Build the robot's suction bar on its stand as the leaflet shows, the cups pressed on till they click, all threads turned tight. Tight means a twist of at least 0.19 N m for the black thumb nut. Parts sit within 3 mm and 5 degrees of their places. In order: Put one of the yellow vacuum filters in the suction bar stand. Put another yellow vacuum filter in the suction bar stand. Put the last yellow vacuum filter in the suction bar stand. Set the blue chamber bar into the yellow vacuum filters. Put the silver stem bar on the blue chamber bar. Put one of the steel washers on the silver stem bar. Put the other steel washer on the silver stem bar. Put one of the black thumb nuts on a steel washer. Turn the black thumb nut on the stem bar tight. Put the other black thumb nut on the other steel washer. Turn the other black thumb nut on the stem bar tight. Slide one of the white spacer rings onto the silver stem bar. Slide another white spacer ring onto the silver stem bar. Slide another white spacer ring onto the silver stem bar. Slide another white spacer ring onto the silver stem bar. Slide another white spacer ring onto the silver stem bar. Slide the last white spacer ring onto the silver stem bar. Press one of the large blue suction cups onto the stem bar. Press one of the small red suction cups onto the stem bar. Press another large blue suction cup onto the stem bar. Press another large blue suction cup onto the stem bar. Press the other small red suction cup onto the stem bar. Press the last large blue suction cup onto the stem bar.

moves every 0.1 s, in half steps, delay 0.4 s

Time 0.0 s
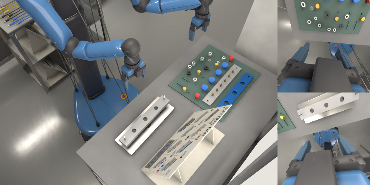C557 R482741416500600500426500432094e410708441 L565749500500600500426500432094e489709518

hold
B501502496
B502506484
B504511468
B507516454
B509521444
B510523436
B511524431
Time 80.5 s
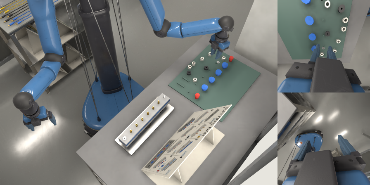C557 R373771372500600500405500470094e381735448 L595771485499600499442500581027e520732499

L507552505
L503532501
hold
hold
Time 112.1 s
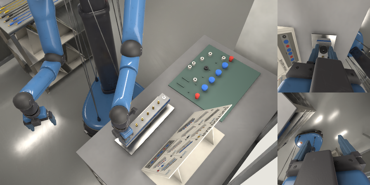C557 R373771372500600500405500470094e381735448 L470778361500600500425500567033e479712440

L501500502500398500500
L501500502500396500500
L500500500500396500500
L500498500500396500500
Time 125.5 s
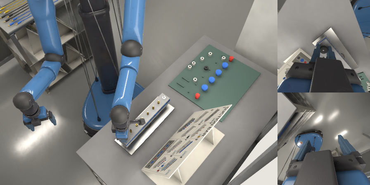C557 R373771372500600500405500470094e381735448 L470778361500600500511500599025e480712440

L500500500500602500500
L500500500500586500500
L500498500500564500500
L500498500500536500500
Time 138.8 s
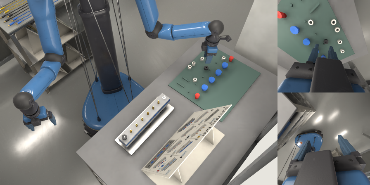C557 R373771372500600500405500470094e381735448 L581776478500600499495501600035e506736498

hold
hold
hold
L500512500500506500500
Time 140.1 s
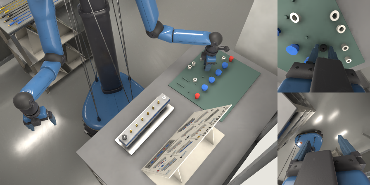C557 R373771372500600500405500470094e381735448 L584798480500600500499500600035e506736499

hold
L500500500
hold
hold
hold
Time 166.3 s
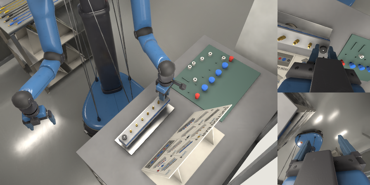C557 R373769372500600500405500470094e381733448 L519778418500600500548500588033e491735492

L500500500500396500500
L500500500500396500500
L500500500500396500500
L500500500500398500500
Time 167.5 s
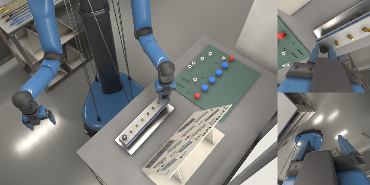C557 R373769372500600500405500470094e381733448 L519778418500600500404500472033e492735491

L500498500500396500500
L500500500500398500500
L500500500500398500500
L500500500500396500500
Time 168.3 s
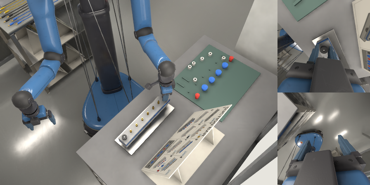C557 R373769372500600500405500470094e381733448 L519778418500600501537501407033e492735491

L500500500500396500500
L500500500500410500500
L500500500500430500500
L501500502500454500500
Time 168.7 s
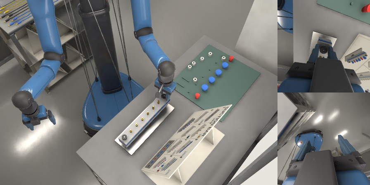C557 R373769372500600500405500470094e381733448 L519778418500600500588500452033e492735492

hold
L498498501500496500500
hold
L500500500500500500488
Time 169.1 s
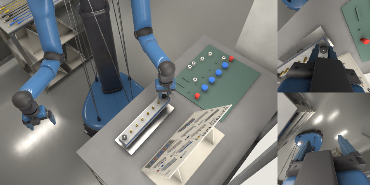C557 R373769372500600500405500470094e381733448 L519778418500600500599500511033e492735491

hold
hold
hold
hold
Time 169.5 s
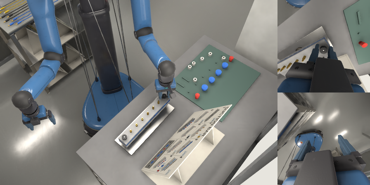C557 R373769372500600500405500470094e381733448 L519778418500600500599500516033e492735492

hold
L500500500499512498495
L500500500500534500500
L500500500500560500500
L500500500500584500500
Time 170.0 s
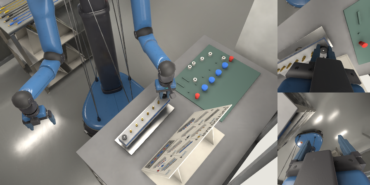C557 R373769372500600500405500470094e381733448 L519778418500600500599500516025e492735492

L500500500500598500500
L500500500500602500500
L498500501500602500500
L498500501500604500500
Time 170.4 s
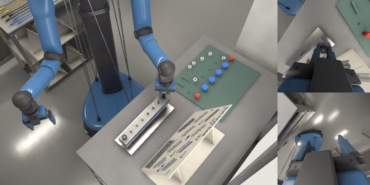C557 R373769372500600500405500470094e382733448 L519778418500600500598500482025e492735492

L498500501500604500500
L498500501500602500500
L496500502500604500500
L496500502501604502500
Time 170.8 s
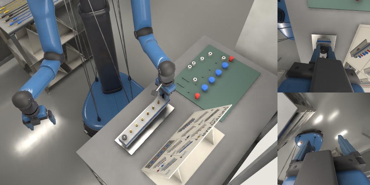C557 R373769372500600500405500470094e382733448 L519778418500600500558500419025e492735492

L497500504501604502500
L497500504500604500500
L497500504500604500500
L497500504501602502500
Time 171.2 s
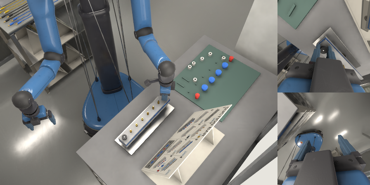C557 R373769372500600500405500470094e382733448 L519778418500600500474500403025e492735491

L498500505503604501500
L498500505502604499500
L498500505502602499500
L498500505502604499500
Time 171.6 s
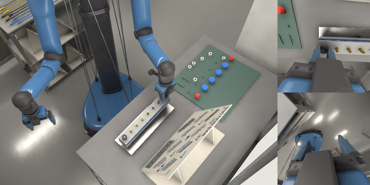C557 R373769372500600500405500470094e381733448 L519778418500600500419500442025e492735492

L500500504502604499500
L500500504502604499500
L500500504502602499500
L500500504502602499500
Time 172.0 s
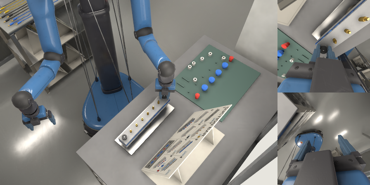C557 R373769372500600500405500470094e381733448 L519778418500600500401500516025e492735492

L502500504500604500500
L502500504500604500500
L502500504500604500500
L502500504500602500500
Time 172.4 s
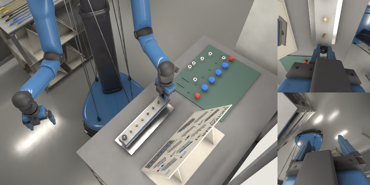C557 R373769372500600500405500470094e381733448 L518778418500600500450500587025e491735492

L502500504500602500500
L502500504499604498500
L501500502499592498500
L501500502500570500500
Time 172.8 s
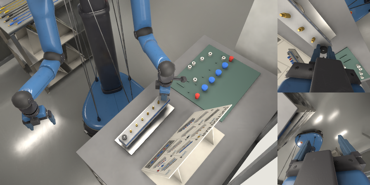C557 R373769372500600500405500470094e381733448 L518778418500600500526500597025e492735492

L501500502500544500500
L501500502500520500500
hold
hold
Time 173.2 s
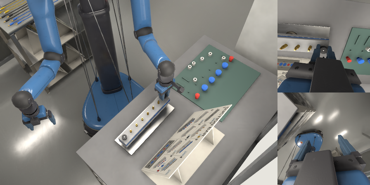C557 R373769372500600500405500470094e382733448 L519778418500600500580500559025e491735492

L501498502500500500510
L501498502500500500507
hold
hold
L500500500500496500500
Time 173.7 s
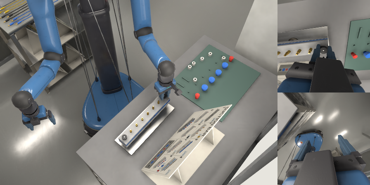C557 R373769372500600500405500470094e382733448 L519778418500600500585500552025e491735492

L500500500500478500500
L499500498500454500500
L500500500500428500500
L500500500500408500500
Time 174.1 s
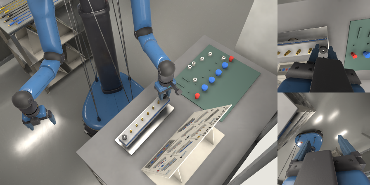C557 R373768372500600500405500470094e382733448 L519778418500600500585500552032e491735492

L500498500500400500500
L500498500500398500500
L500500500500396500500
L500500500500396500500
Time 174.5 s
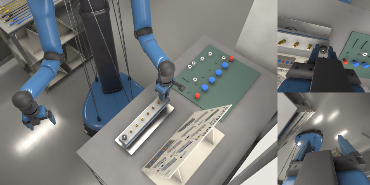C557 R373769372500600500405500470094e381733448 L519778418500600500556500583032e491735492

L500500500500396500500
L500500500500396500500
L500500500500396500500
L500498500500398500500
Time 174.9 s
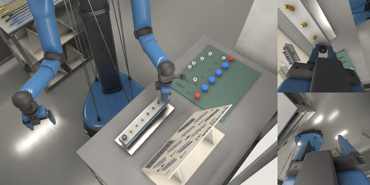C557 R373769372500600500405500470094e381733448 L519778418500600500482500598032e491735492

L500498500500398500500
L500500500500396500500
L501500502500396500500
L501500502500398500500
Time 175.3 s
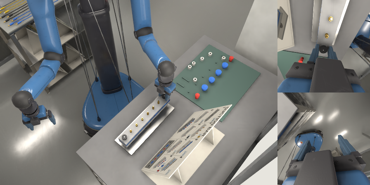C557 R373769372500600500405500470094e381733448 L519778418500600500417500556032e491735492

L500500500500398500500
L500500500500396500500
L500498500500396500500
L500498500498396501500
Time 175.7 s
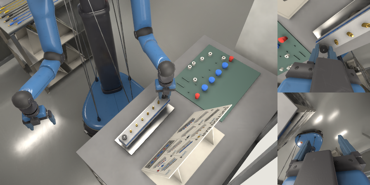C557 R373769372500600500405500470094e381733448 L519778418500600500404500473032e491735492

L500500500498396501500
L498500501500396500500
L498500501500396500500
L500500500500398500500
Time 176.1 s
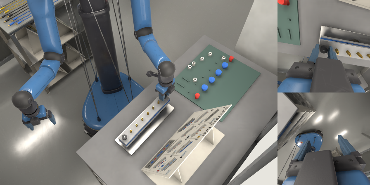C557 R373769372500600500405500470094e381733448 L519778418500600500452500412032e492735492

L500500500500398500500
L500498500500396500500
L500498500500396500500
L500500500500396500500
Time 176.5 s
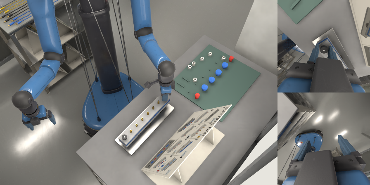C557 R373769372500600500405500470094e381733448 L519778418500600500518500402032e491735492

L500500500500398500500
L500500500500400500500
L501500502500418500500
L501500502500442500500
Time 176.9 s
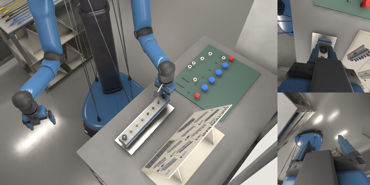C557 R373769372500600500405500470094e381733448 L519778418500600500582500443032e492735492

L500498500500468500500
hold
hold
L500500500499502498468
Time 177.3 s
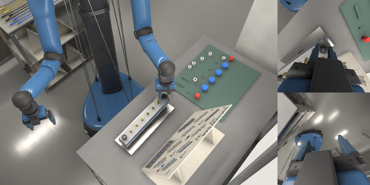C557 R373769372500600500405500470094e381733448 L519778418500600500600500507032e492735492

hold
L498500501500500500500
hold
hold
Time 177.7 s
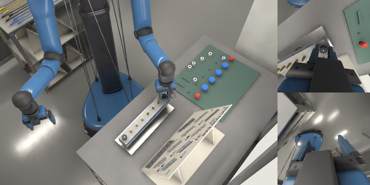C557 R373769372500600500405500470094e381733448 L519778418500600500599500516032e492735492

hold
L500500500500504500500
L500500500500522500500
L500500500500546500500
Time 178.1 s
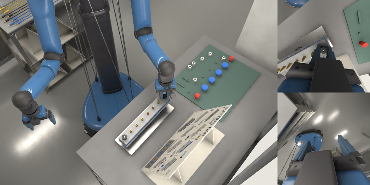C557 R373769372500600500405500470094e382733448 L519778418500600500599500516023e491735492

L500500500500572500500
L500500500500594500500
L500500500500602500500
L498500501500604500500
L498500501500604500500
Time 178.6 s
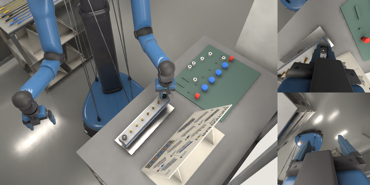C557 R373769372500600500405500470094e382733448 L519778418500600500600500491023e491735492

L498500501500604500500
L498500501500604500500
L498500501500604500500
L499500503500604500500
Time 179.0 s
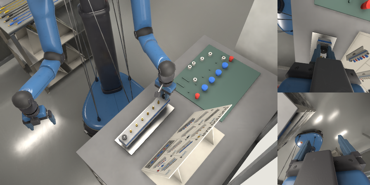C557 R373769372500600500405500470094e382733448 L519778418500600500572500431023e492735492

L497500504500604500500
L497500504500606500500
L497500504500606500500
L497500504500604500500
